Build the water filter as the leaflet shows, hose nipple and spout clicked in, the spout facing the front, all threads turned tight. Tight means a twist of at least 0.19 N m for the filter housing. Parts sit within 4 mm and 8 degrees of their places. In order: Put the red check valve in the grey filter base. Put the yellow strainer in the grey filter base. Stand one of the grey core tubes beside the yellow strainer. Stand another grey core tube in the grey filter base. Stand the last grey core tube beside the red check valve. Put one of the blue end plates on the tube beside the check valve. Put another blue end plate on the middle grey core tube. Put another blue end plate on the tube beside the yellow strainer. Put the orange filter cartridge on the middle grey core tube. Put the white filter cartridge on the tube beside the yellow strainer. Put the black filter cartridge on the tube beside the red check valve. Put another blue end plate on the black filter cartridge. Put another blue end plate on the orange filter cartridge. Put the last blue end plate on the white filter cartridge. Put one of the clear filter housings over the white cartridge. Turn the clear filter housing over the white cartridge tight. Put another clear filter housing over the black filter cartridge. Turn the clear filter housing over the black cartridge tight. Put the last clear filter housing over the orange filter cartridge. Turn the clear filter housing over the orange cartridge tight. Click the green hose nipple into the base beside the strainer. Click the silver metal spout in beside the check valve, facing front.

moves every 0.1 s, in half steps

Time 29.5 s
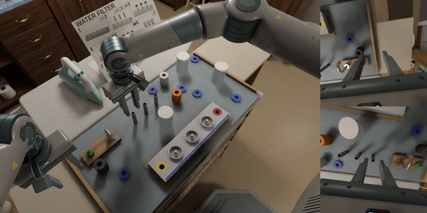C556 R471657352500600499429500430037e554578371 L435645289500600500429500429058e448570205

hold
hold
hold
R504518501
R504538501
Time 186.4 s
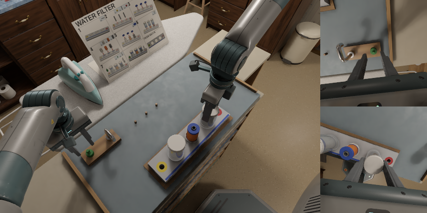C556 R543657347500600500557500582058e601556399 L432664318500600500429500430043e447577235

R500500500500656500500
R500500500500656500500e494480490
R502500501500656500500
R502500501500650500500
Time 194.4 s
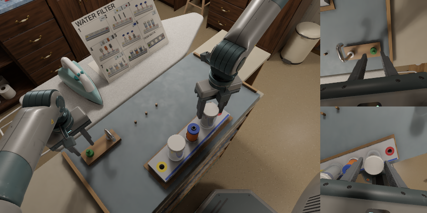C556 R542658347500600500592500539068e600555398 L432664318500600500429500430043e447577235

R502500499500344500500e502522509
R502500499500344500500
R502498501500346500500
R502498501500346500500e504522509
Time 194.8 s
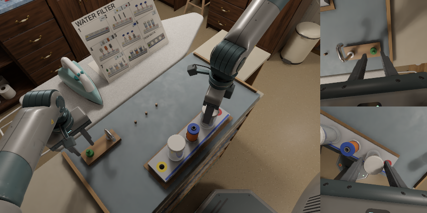C556 R542658347500600500532500595068e601558400 L432664318500600500429500430043e447577235

R502498499500346500500
R502498499500346500500e502518507
R502500499500344500500
R502500499500344500500e502518507
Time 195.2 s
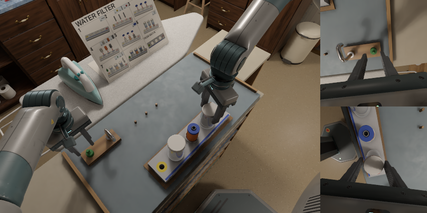C556 R542658347500600500451500587068e601561401 L432664318500600500429500430043e447577235

R502500499500344500500
R504498501500346500500
R502498499500346500500e501516504
R502498499500346500500
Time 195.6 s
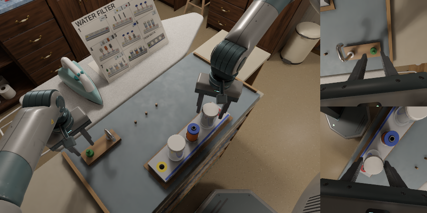C556 R542658347500600500402500522068e602564402 L432664318500600500429500430043e447577235

R502498499500346500500
R502498499500346500500e501518504
R502498501500344500500
R502498501500352500500e499510502
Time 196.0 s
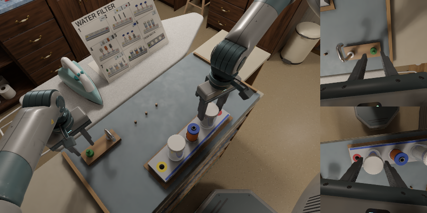C556 R542658347500600500419500442068e603566403 L432664318500600500429500430043e447577235

R502500499500392500500
R502500499500436500485
hold
hold
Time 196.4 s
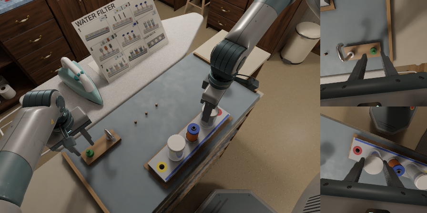C556 R542658347500600500445500417058e603567403 L432664318500600500429500430043e447577235

hold
R502498499500508500500
R502498499500548500500
R502498499500594500500
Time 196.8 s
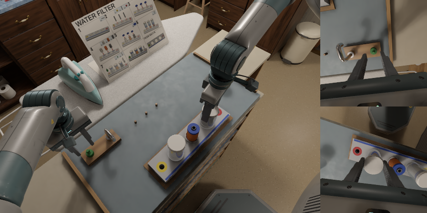C556 R542658347500600500436500423058e603567403 L432664318500600500429500430043e447577235

R502500499500630500500e497492497
R502500499500646500500
R502500499500652500500
R502500499500654500500e495488495
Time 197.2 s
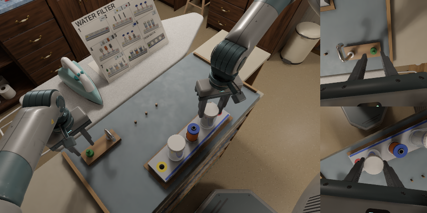C556 R542658347500600500401500490058e602565402 L432664318500600500429500430043e447577235

R502500499500656500500
R502500499500656500500e495486495
R501500498500656500500
R501500498500656500500e493484494
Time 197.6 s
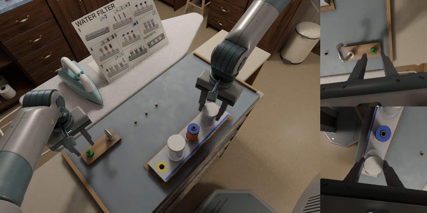C556 R543658347500600500419500559058e602563402 L432664318500600500429500430043e447577235

R501500498500656500500
R501500498500658500500e495484495
R500500500500658500500
R500500500500656500500e497484495
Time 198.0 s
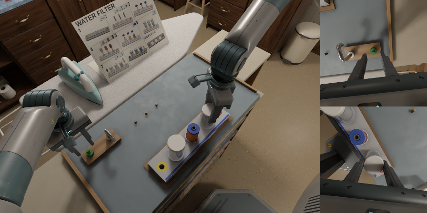C556 R543658347500600500502500600058e601560400 L432664318500600500429500430043e447577235

R500500500500656500500
R500500500500656500500e496482493
R500500500499656502500
R500500500499656502500e496482493
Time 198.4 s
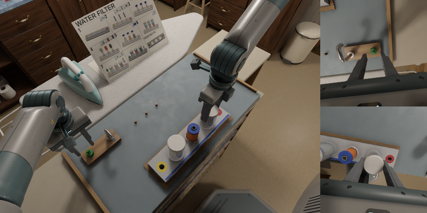C556 R543658347500600500568500573058e601557399 L432664317500600500429500430043e447577235

R500500500499656502500
R499500502499656502500e494480490
R499500502499650502500
R501498502500610500500
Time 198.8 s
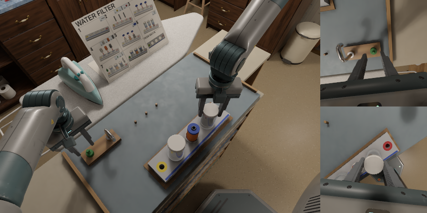C556 R542658347500600500599500490058e600554398 L432664317500600500429500430043e447577235

R501498502500566500500
hold
hold
hold
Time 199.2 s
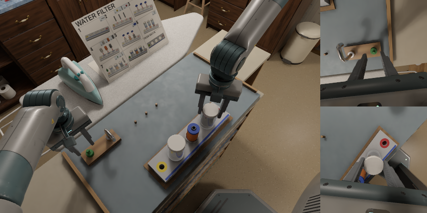C556 R543658348500600500596500473059e600553397 L432664318500600500429500430043e447577235

R501498498
R501498498500506500511
hold
hold
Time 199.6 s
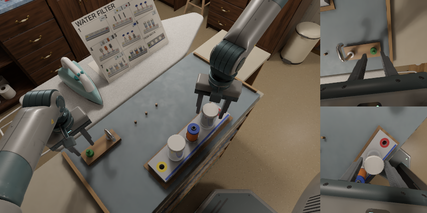C556 R542658347500600500596500471070e600553397 L432664318500600500429500430043e447577235

hold
hold
R504486499
R504470499
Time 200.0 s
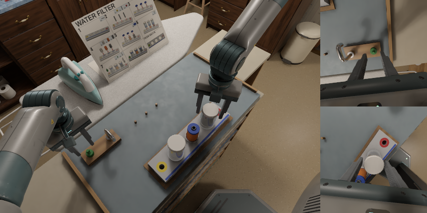C556 R542657347500600500595500470070e600553397 L432664318500600500429500430043e447577235

R502448499500494500500
R503432503500482500500
R511428522500450500500
R519434545500416500506e564494518
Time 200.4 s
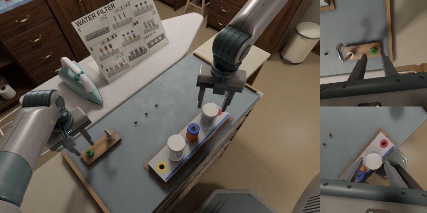C556 R543648349500600500599500484070e604548397 L432664317500600500429500430043e447577235

R527452566500390500500e575514527
R532468580500378500500e580528533
R534482584500374500500e578536532
R536490587500374500500
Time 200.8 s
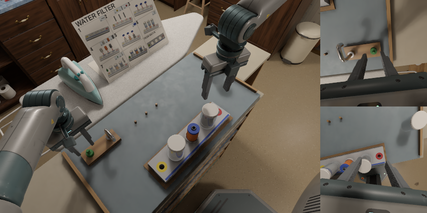C556 R547643361500600500588500547076e616551402 L432664318500600500429500430043e447577235

R536496587500374500500
R536500587500372500500
R536504587502372501500e569546521
R535506589502372501500e564544518
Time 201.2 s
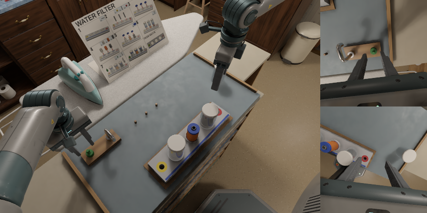C556 R552643375500600500538500592076e628559406 L432664318500600500429500430043e447577235

R536510587502374501500e560542515
R534512586500374500500e559538512
R536516587500374500500e549540510
R534516586500374500500e550536508
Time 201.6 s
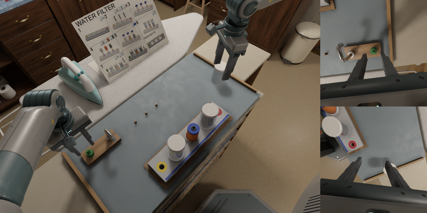C556 R557645389500600500471500596076e638565408 L432664318500600500429500430043e447577235

R534520586502372501500e544536506
R534524584502372501500
R532526580502372501500
R528530570502370501500
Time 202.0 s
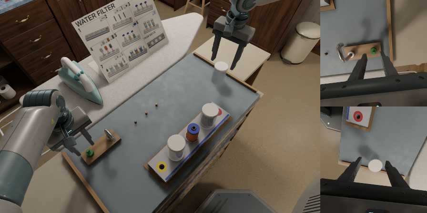C556 R562649402500600500417500556076e646570409 L432664318500600500429500430043e447577235

R524530556502368501500e520530503
R518528540501368498500e505524504
R510522524502382499500e501516502
R506514510500420500500
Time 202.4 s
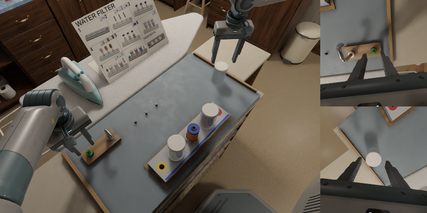C556 R564653409500600500400500491076e649575410 L432664318500600500429500430043e447577235

R504506501500456500500
R502500499
hold
R501498498
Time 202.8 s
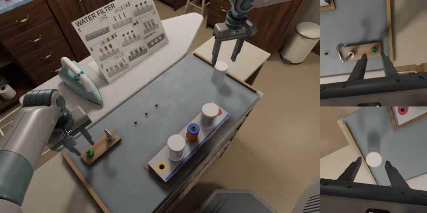C556 R564654409500600500402500479076e649576410 L432664318500600500429500430043e447577235

hold
R501504498
R501520498
R501540496
R501554496
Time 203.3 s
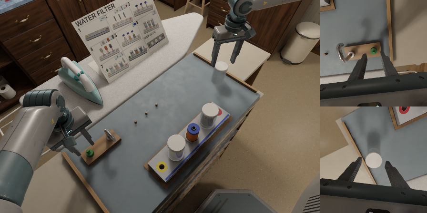C556 R564658409500600500402500479076e649577410 L432664318500600500429500430043e447577235

R501558498
R501550498
R501536498
R501522498
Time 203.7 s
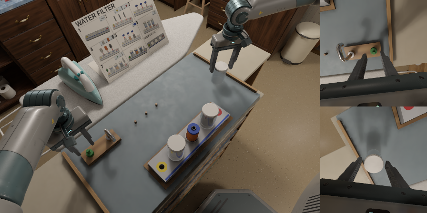C556 R564665409500600500402500479076e648581411 L432664318500600500429500430043e447577235

hold
R501504498
hold
R501500498502500501478
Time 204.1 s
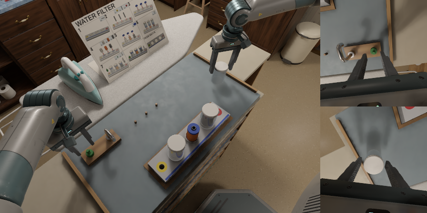C556 R564667409500600500402500479076e648582411 L432664318500600500429500430043e447577235

hold
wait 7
R501498496
hold
hold
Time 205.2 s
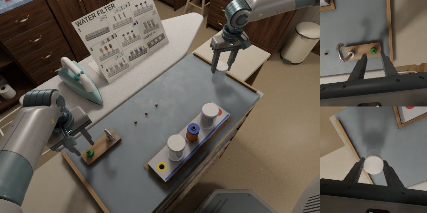C556 R564667409500600501402500479059e648581411 L432664318500600500429500430043e447577235

R498480491500484500500
R493462481500466500500
R480438459500448500500e480466498
R470422438500436500500
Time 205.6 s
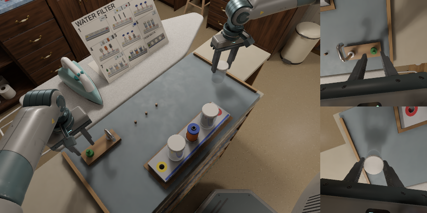C556 R563662407500600500406500465059e647580411 L432664318500600500429500430043e447577235

R461412416500428500500
R454408404498426499500
R451408395499424498500
R447410392501424498500
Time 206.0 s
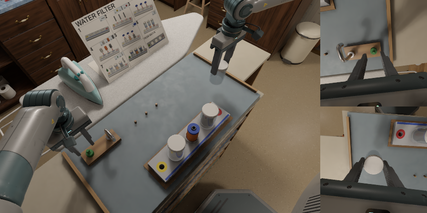C556 R556649393500600500427500432059e640572410 L432664318500600500429500430043e447577235

R446412387500424500500e414444486
R445416385500424500500
R444418382498426499500
R444422380498426499500
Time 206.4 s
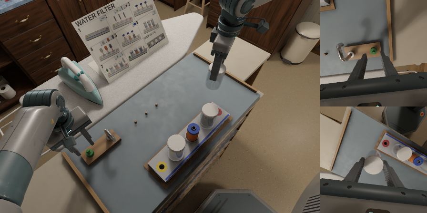C556 R548635376500600501460501408059e626563407 L432664318500600500429500430043e447577235

R442428380498424499500
R443432378500424500500e394454464
R441438376500424500500
R440446373500426500500
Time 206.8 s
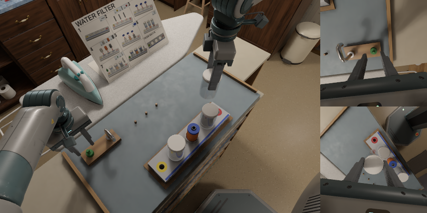C556 R538625357500600501501501400059e610556402 L432664318500600500429500430043e447577235

R439464371498426499500
R440488373498426499500e381496450
R451536395498428501500e395522460
R464580421499436502500
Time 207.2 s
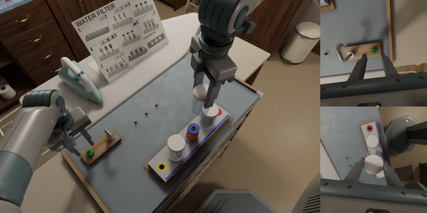C556 R529622337501600501540500408059e592554394 L432664317500600500429500430043e447577235

R481618455499456502500
R493634479
R500630494498490501500
R503616497e483576510
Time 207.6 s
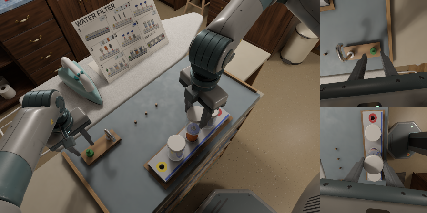C556 R526639332500600501556500417059e583566394 L432664318500600500429500430043e447577235

R505590497
R503564497
R504536499
hold
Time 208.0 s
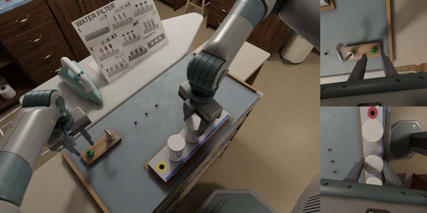C556 R526654331500600500557500418059e582574394 L432664317500600500429500430043e447577235

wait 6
R504496501
hold
hold
R504500501502494501500
